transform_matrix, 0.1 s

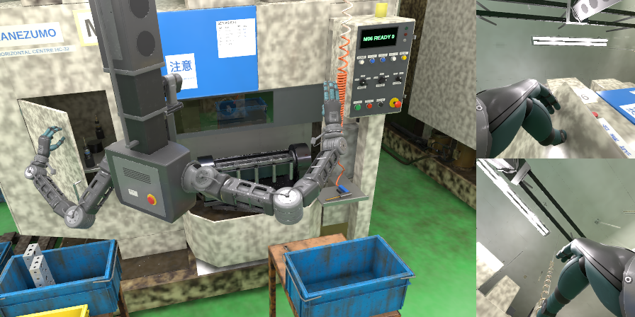R 509 -521 1582, 81 49 33, -29 -16 94, 96, tips 15 -12 123, 21 106 124, 4 106 125, -13 107 122. L 23 658 1382, 98 12 18, 17 7 -98, 40, tips 15 -19 124, 24 -74 125, 7 -75 126, -10 -40 66. Base. Camera -864 -997 2039, 74 50 -46, 53 -84 -5
right matrix: -0.515 -0.291 0.806 0.509 0.857 -0.156 0.491 -0.521 -0.017 0.944 0.330 1.582; gripper: 0.096; thumb: 0.015 -0.012 0.123; index: 0.021 0.106 0.124; middle: 0.004 0.106 0.125; ring: -0.013 0.107 0.122
left matrix: 0.132 0.169 0.977 0.023 -0.990 0.072 0.121 0.658 -0.050 -0.983 0.177 1.382; gripper: 0.040; thumb: 0.015 -0.019 0.124; index: 0.024 -0.074 0.125; middle: 0.007 -0.075 0.126; ring: -0.010 -0.040 0.066
base: 0.000 0.000 0.000

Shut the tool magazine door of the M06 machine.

left matrix: 0.137 0.157 0.978 0.071 -0.990 0.066 0.128 0.656 -0.044 -0.985 0.165 1.380; gripper: 0.041; index: 0.024 -0.075 0.125
